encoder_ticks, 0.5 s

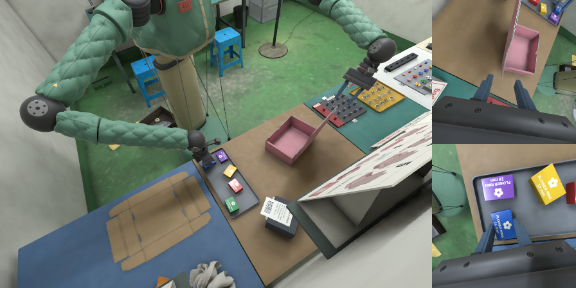R joints 57 73 -93 117 68 -55 -29, 557 -391 38, 4 17 -98, 97 -22 0, 40. L joints 72 38 -78 79 104 -74 -56, 894 150 235, -11 -49 -86, -99 5 10, 46. Torso joints 837. Base. Camera 990 -685 905, -45 37 -81, 73 68 -9
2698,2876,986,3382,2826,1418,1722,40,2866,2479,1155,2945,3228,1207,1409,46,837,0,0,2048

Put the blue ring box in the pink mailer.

2721,2900,1010,3418,2855,1378,1719,30,2866,2479,1155,2944,3228,1207,1409,46,837,0,0,2048
